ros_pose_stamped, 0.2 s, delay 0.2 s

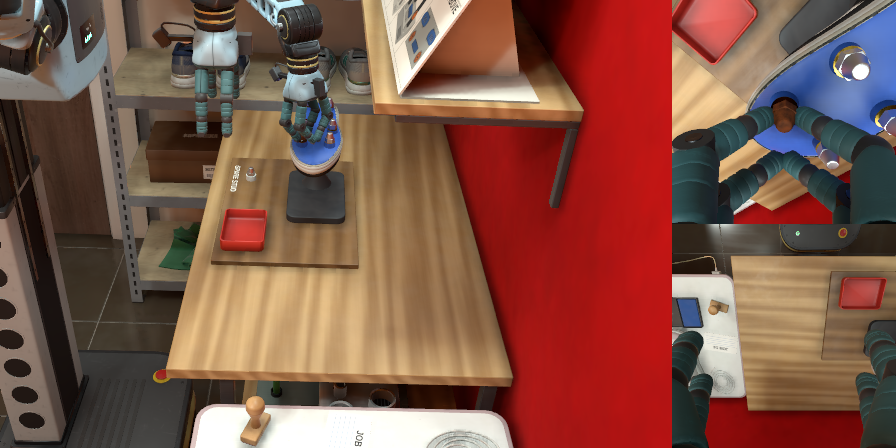R 360 -200 418, 0 0 -100, 0 100 0, 112, tips 19 -66 131, 19 66 131, -19 66 131, -19 -66 131. L 501 58 239, 10 -10 -99, 70 71 0, 12, tips 19 14 131, 19 -14 131, -19 -7 128, -19 6 128. Base. Camera 496 -1264 940, 4 82 -57, 100 -2 5
right_pose: {position: {x: 0.3599, y: -0.2004, z: 0.4181}, orientation: {x: 0.000, y: -1.000, z: -0.001, w: 0.001}}
right_gripper: {position: 0.1117}
right_thumb: {thumb_x: 0.0186, thumb_y: -0.0658, thumb_z: 0.1312}
right_index: {index_x: 0.0186, index_y: 0.0657, index_z: 0.1312}
right_middle: {middle_x: -0.0186, middle_y: 0.0657, middle_z: 0.1312}
right_ring: {ring_x: -0.0186, ring_y: -0.0657, ring_z: 0.1312}
left_pose: {position: {x: 0.5011, y: 0.0583, z: 0.2387}, orientation: {x: 0.378, y: 0.923, z: -0.026, w: 0.062}}
left_gripper: {position: 0.0115}
left_thumb: {thumb_x: 0.0188, thumb_y: 0.0140, thumb_z: 0.1305}
left_index: {index_x: 0.0186, index_y: -0.0137, index_z: 0.1307}
left_middle: {middle_x: -0.0186, middle_y: -0.0065, middle_z: 0.1279}
left_ring: {ring_x: -0.0186, ring_y: 0.0057, ring_z: 0.1279}
base: {forward: 0.0000, left: 0.0000, turn_left: 0.000}

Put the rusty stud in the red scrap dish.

right_pose: {position: {x: 0.3593, y: -0.2001, z: 0.4183}, orientation: {x: 0.000, y: -1.000, z: -0.001, w: 0.000}}
left_pose: {position: {x: 0.5053, y: 0.0674, z: 0.2407}, orientation: {x: 0.078, y: 0.995, z: -0.005, w: 0.066}}
left_gripper: {position: 0.0000}
left_thumb: {thumb_x: 0.0190, thumb_y: 0.0043, thumb_z: 0.1267}
left_index: {index_x: 0.0186, index_y: 0.0005, index_z: 0.1251}
left_middle: {middle_x: -0.0186, middle_y: -0.0004, middle_z: 0.1253}
left_ring: {ring_x: -0.0186, ring_y: -0.0003, ring_z: 0.1245}
base: {forward: -0.0001, left: 0.0000, turn_left: 0.000}
